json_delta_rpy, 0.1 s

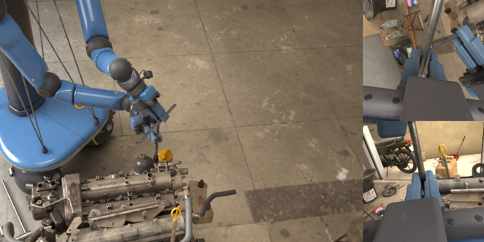R 697 -97 714, 87 -47 14, -47 -88 0, 9. L 698 -73 804, 70 14 -70, -70 -2 -71, 18. Camera 1312 -1046 2103, -32 58 -75, 82 56 8

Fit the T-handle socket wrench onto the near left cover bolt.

{"right": {"grip": 0.00}, "left": {"grip": 0.00}}
